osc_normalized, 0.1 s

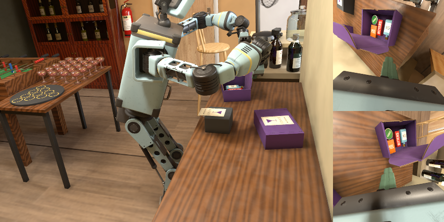R 522 -181 169, -1 58 -82, 0 82 58, 0. L 524 197 172, 0 -58 -81, 0 81 -58, 0. Base. Camera 279 -1589 675, -13 89 -43, 99 10 -10

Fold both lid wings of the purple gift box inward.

[0.003, 0.014, 0.000, 0.000, 0.000, 0.000, 1.00, -0.003, -0.015, 0.000, 0.000, 0.000, 0.000, 1.00, 0.000, 0.000, 0.000]
